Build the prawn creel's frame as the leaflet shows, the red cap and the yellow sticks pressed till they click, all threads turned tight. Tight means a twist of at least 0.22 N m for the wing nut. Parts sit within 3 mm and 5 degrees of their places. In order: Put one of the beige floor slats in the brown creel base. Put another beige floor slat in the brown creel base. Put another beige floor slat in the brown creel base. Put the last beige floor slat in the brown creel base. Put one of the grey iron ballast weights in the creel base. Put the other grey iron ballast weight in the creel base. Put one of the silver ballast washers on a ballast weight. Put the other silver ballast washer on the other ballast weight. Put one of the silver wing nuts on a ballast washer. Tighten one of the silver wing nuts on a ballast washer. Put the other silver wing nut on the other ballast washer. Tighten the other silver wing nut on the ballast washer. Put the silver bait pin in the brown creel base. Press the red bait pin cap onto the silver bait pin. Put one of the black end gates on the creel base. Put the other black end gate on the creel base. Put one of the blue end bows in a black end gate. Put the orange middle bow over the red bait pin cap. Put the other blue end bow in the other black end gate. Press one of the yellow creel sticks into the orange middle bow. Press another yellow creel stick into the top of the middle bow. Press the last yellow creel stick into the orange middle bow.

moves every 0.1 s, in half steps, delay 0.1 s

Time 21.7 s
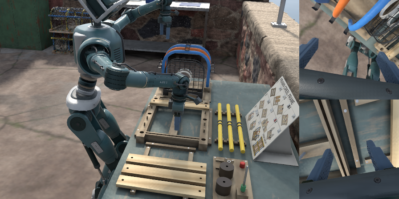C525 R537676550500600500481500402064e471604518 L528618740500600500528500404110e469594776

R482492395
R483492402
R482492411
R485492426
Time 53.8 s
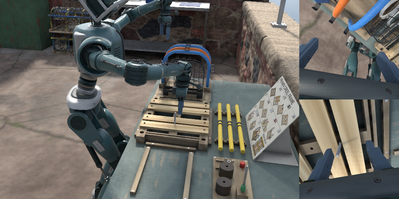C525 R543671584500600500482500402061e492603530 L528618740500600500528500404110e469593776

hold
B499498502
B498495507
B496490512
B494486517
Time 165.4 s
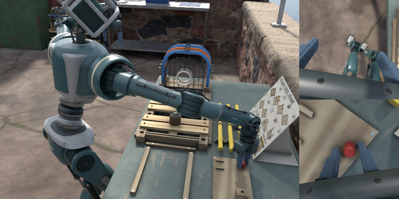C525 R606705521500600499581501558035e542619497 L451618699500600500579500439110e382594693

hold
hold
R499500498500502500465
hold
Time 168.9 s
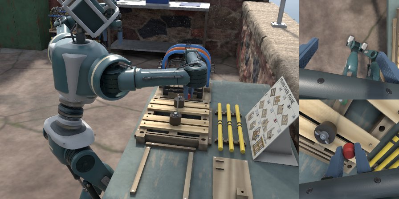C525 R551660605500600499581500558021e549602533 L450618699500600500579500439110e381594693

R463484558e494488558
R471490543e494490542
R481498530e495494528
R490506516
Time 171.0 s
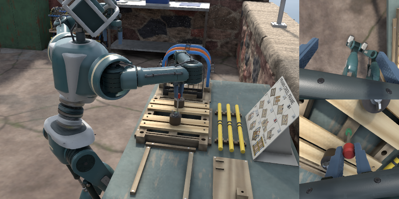C525 R543670618500600499581500558021e548606543 L450618699500600500579500439110e381593693

hold
R500502500
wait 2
R500510500
R500518500
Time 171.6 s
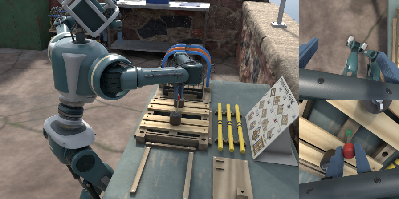C525 R543671618500600500581500558021e548607544 L450618699500600500579500439110e381593693

R500526497
R500532497
hold
hold
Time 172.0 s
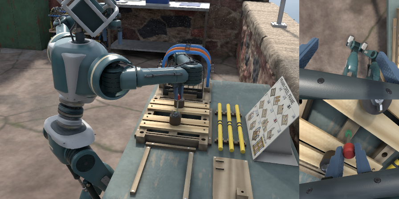C525 R543671618501600500581499558021e548607544 L450618698500600500579500439110e381593693

R502524496
R502516496
R500506497
R500496497e500490500 Le500502500
R500490497
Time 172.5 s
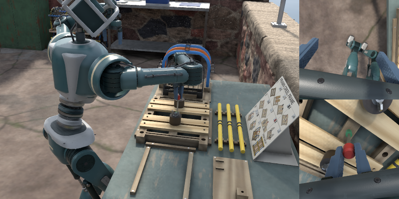C525 R543671618500600500581500558021e548607544 L450618699500600500579500439110e381594693

R500486500
hold
R500496500
hold
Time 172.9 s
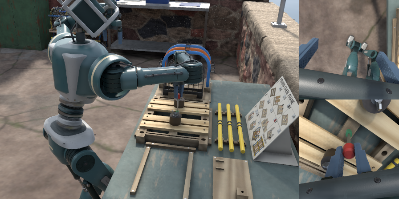C525 R543669618500600500581500558021e548605543 L451618699500600500579500439110e381594693

hold
R500504500
R500508500
R500510500
R500510500500500500513
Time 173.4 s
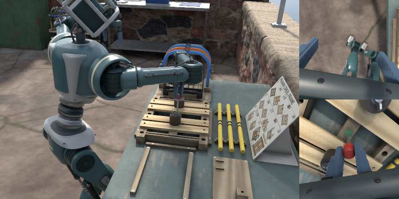C525 R543670618500600500581500558021e548606543 L450618699500600500579500439110e381594693

hold
hold
hold
R500498500
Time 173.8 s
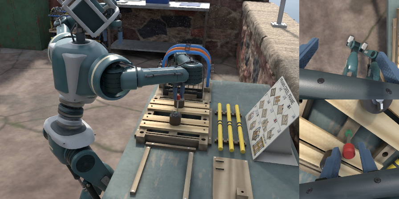C525 R543671618500600500581500558034e548606543 L450618699500600500579500439110e381594693

R500488500
R500476500
R499462498
R499456498
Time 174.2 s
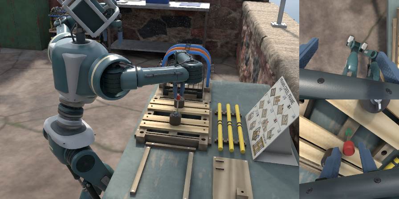C525 R543666618500600500581500558034e548604543 L450618699500600500579500439110e381594693

R500462500
R500478500
R501490502
hold
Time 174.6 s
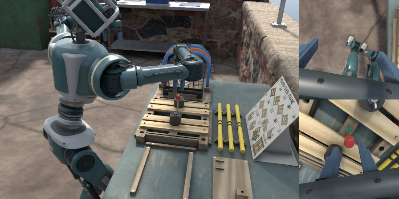C525 R543661618500600500581500558034e548602543 L450618699500600500579500439110e381594693

R500500500
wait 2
B501503494
B503507484
B506512473
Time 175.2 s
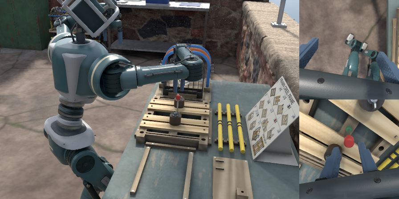C525 R543661617500600500582500557034e547602542 L452618699500600500579500438110e384594695

B508516462
B510521452
B512524443
B513527436
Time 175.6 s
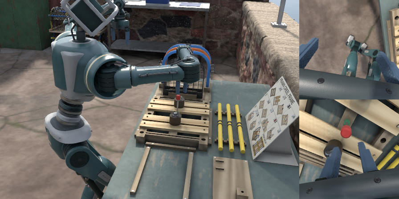C525 R547661611500600500588500547034e541602535 L466618703500600500571500429110e400594709

B515530429
R500500500 B516532425
B517533422
B517533420
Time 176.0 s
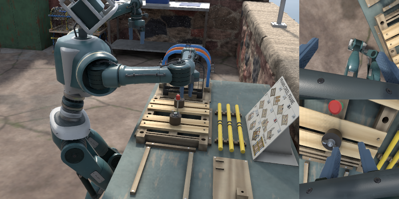C525 R552661599500600500596500527034e529602525 L492618706500600500554500416110e430594726

B517533421
B517532423
B516531426
B514528432
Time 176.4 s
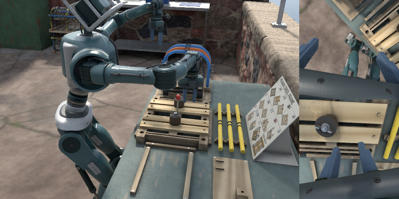C525 R553661584500600500600500504034e514602518 L521618703500600500533500405110e465594737

B513525439
B511523447
B509519456
B507515466
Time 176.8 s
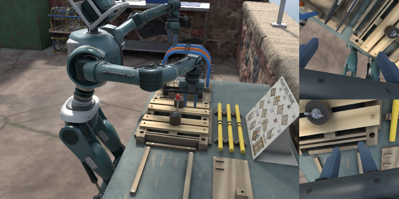C525 R553661573500600500599500486034e503602516 L542618696500600500515500401110e490593739

B504510477
B502505488
hold
hold
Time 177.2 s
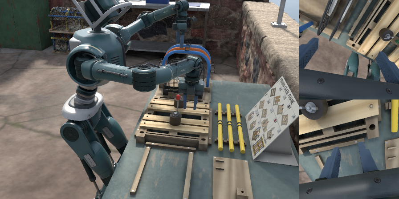C525 R552661570500600500598500480034e500602515 L548618692500600500509500400110e497594739

hold
hold
hold
L500500497
L501502492497498500500
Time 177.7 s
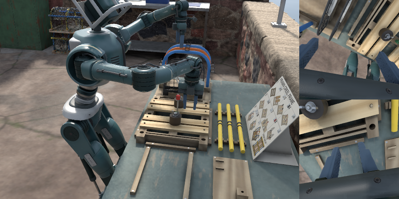C525 R552661570500600500598500480034e500602515 L548618692500600500510500400110e497593739

L501504486492496499500
L502506480489494499500
L501508473486492499500
L502508465482488500500e493498504
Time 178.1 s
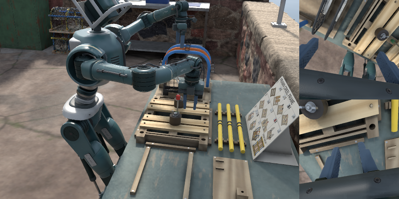C525 R552661570500600500598500480034e500602515 L548619689501600494513494401110e497594739

L501508457477486501500
L501506452473484502500
L499504446469480503500
L499500440465476506500e490500506
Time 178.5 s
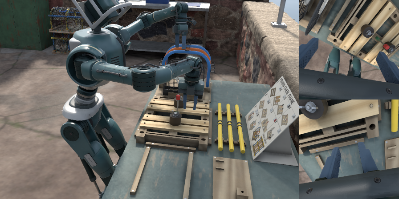C525 R552661570500600500598500480034e500602515 L548621679501597476524476406110e495595740

L498498436462474508500e490500506
L499492430459470511500e488502508
L499486428456468516500
L499476428452464520500
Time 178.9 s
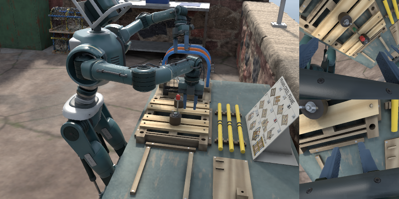C525 R552661570500600500598500480034e500602515 L548620665502587450545454423110e493595741

L500470429448460526500e488508508
L504462434446458532500e488506508
L508454438443456538500e490508506
L516450445441452545500e488510508
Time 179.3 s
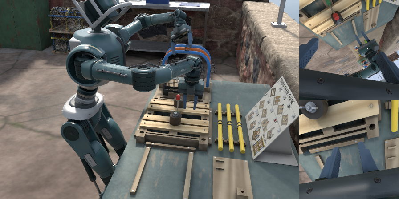C525 R552661570500600500598500480034e500602515 L548613650505562422574445461110e491597743

L523446457439452552500e484506509
L532442470436450557500e485508507
L541440484435450563500e484508509
L549442496432450571500
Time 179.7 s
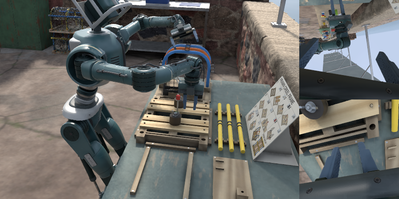C525 R552661570500600500598500480034e500602515 L554601641520527406596475513110e488599744

L557446509427448581500
L566454523422450590500
L570466533417454597500
L568480537415458601500
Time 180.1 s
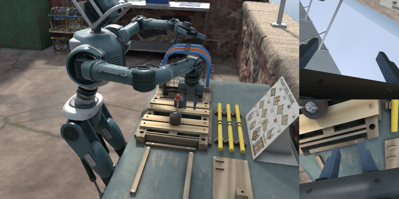C525 R552661570500600500598500480034e500602515 L566590644548497412577550540110e487600745

L560494533418466598500
L550504528421472596500
L541518520424474593500e513494494
L531528515426476592500e516496491
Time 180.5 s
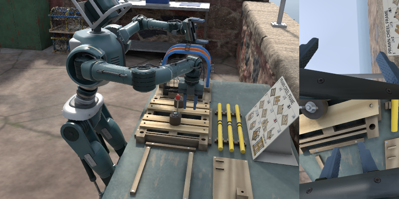C525 R552661570500600500598500480034e500602515 L579589650572495431510599504110e489598744

L522540508429478592500e516494491
L513544502433476591500e518494490
L503554500440474590500e515494493
L494562500446474588500e515488490
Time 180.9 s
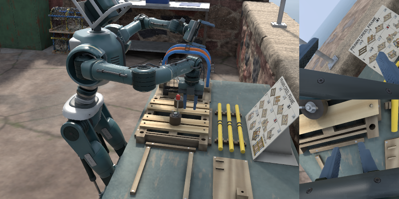C525 R552661570500600500598500480034e500602515 L583598652580517442451573453110e492597742

L487566503453470584500e512488492
L481570511463466584500e512484490
L474572522475462584500e512482490
L469568534488462578500e511478488
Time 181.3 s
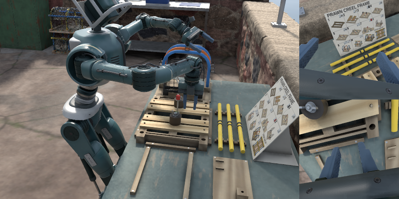C525 R552661570500600500598500480034e500602515 L580613654572549451437515424110e495594740

L464560547501464570500e508480491
L463548558511468559500e504478492
L462536564516474552500e502478493
L463524565518480545500e500480494
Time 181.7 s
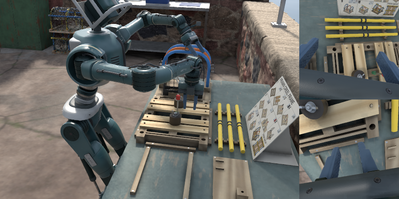C525 R552661570500600500598500480034e500602515 L572625664550581469459491409110e496589738

L462514564518484540500e498478494
L461506559520486536500
L463498555517488533500
L466494550515490530500e497486497
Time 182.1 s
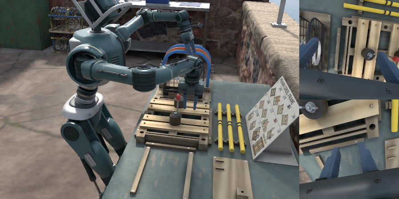C525 R552661570500600500598500480034e500602515 L564627678528595486473493404110e495586738

L467492544514492525500e495482497
L467490538511494522500e495484497
L470490533510496521500e497488497
L476490528507498518500e497490497
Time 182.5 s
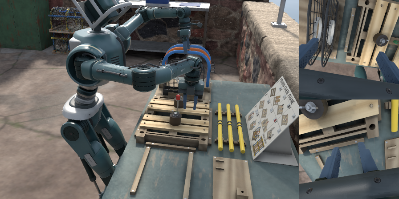C525 R552661570500600500598500480034e500602515 L557625687510599495479497402110e494583737

L481492521506498513500
L486492514505498509500
L491494511504498507500
L494498505
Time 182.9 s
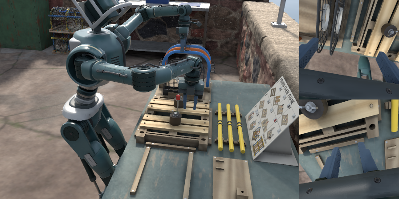C525 R552661570500600500598500480034e500602515 L553623691501600500481500402110e494582737

hold
hold
R492500491 L505508506500500500486
R482500481 L510520515498500501460
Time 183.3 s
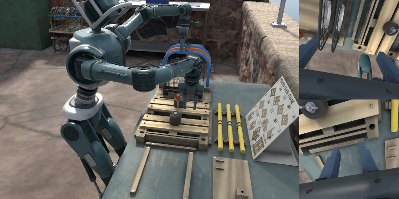C525 R552661570500600500598500480034e500602514 L553623692500600500481500402110e494582737

R466500463 L515538527497500500460
R450500448 L521550534497500500460
R437500432 L521550534496500501460
R431500428500500500500 L519540529497500500460
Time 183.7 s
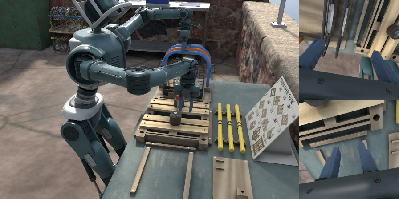C525 R543661561500600500598500480034e490603504 L557632698499600498481498402079e493587739

R429502426e417498436 L512528521497500500460
R429504426e412496443 L508516512500500500461
R429506426 L504508505
R429508426
